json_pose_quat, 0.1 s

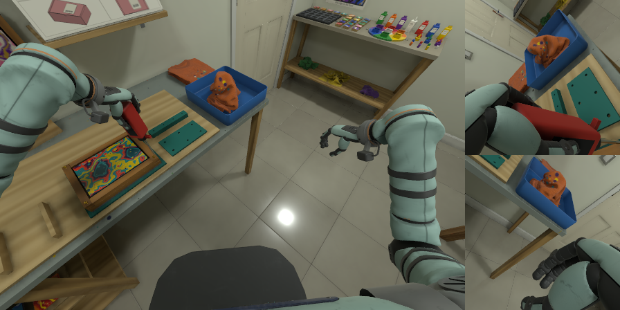R 422 -333 155, 0 0 -100, 94 34 0, 21, tips 13 23 105, 18 57 105, 4 56 105. L 508 245 243, 8 16 -98, -88 47 1, 35, tips 26 -13 104, 15 -61 106, 3 -60 104. Base. Camera 127 -6 574, 58 -6 -82, -8 -100 1
{"right": {"position": [0.422, -0.333, 0.155], "rotation": [0.002, -0.576, -0.817, 0.000], "gripper": 0.021, "thumb": [0.013, 0.023, 0.105], "index": [0.018, 0.057, 0.105], "middle": [0.004, 0.056, 0.105]}, "left": {"position": [0.508, 0.245, 0.243], "rotation": [0.074, -0.514, 0.853, 0.049], "gripper": 0.035, "thumb": [0.026, -0.013, 0.104], "index": [0.015, -0.061, 0.106], "middle": [0.003, -0.060, 0.104]}, "base": [0.000, 0.000, 0.000]}

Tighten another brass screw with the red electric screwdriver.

{"right": {"middle": [0.003, 0.056, 0.105]}, "left": {"position": [0.507, 0.244, 0.244], "rotation": [0.079, -0.514, 0.852, 0.056], "gripper": 0.019, "thumb": [0.023, -0.030, 0.102], "index": [0.016, -0.047, 0.103], "middle": [0.003, -0.057, 0.103]}}
